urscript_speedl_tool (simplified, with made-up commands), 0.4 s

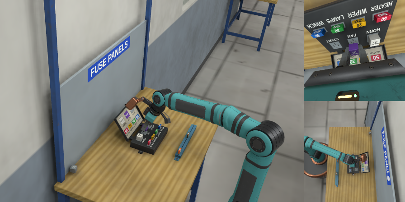R 67 1171 1537, -33 94 13, -37 0 -93, 25. Camera 2108, 5 55 84, 100 -9 0

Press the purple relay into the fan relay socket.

speedl(in_tool([-0.001, 0.000, 0.000, 0.00, 0.00, 0.00]), a=5)
rq_move(255)
